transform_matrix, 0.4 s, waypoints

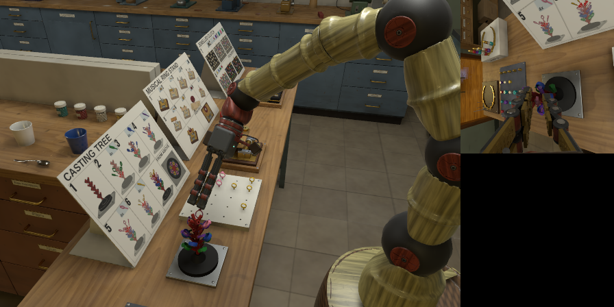R 509 -56 1015, 25 61 -75, -1 -77 -64, 18. Base. Camera 281 589 1594, 19 -81 -55, -97 -23 0
matrix: 0.968 -0.014 0.250 0.509 -0.170 -0.770 0.615 -0.056 0.184 -0.638 -0.748 1.015; gripper: 0.018
base: 0.000 0.000 0.000

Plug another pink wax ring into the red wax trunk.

matrix: 0.967 -0.012 0.253 0.517 -0.143 -0.849 0.508 -0.144 0.209 -0.528 -0.823 1.027
